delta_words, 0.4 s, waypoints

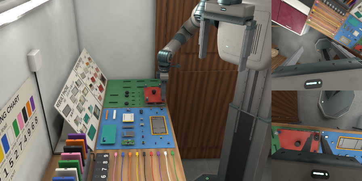R 158 774 1426, -1 100 0, -3 0 -100, 35. L 253 281 736, 0 100 0, -62 0 79, 128. Base. Camera 843, -1 46 89, 100 2 0

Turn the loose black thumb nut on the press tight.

R near 1 ccw 57 L right 0 B500500500
